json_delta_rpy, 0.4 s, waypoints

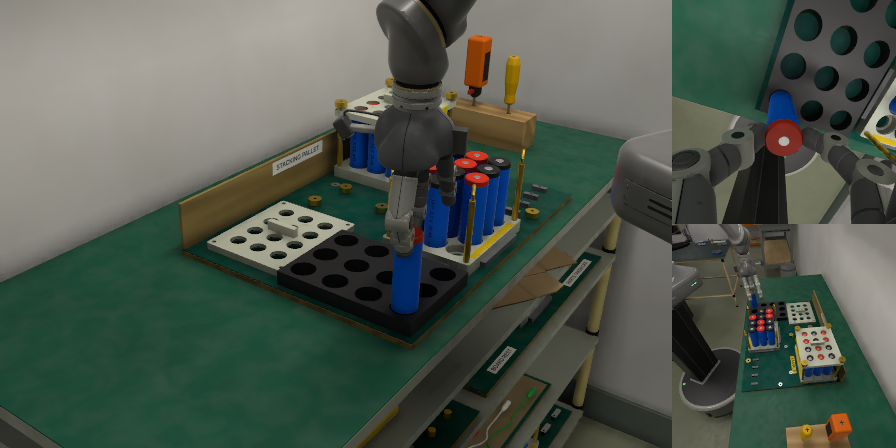R 340 305 154, 2 -3 -100, 66 -75 4, 30, tips 0 -28 175, 30 113 166, 0 25 177, -30 110 169. Base. Camera -393 843 623, 77 -45 -45, -50 -87 2

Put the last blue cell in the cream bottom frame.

{"arm": {"position": {"x": 11.2, "y": -18.9, "z": 71.5}, "rotation": {"roll": 0.2, "pitch": 0.1, "yaw": 13.2}, "grip": 0.11, "thumb": {"thumb_x": 0.0, "thumb_y": 26.8, "thumb_z": -10.9}, "index": {"index_x": 0.0, "index_y": -13.0, "index_z": 7.4}, "middle": {"middle_x": 0.0, "middle_y": -40.4, "middle_z": -19.9}, "ring": {"ring_x": 0.0, "ring_y": -6.0, "ring_z": 4.0}}, "base": {"forward": 0.2, "left": 0.0, "turn_left": 0.0}}
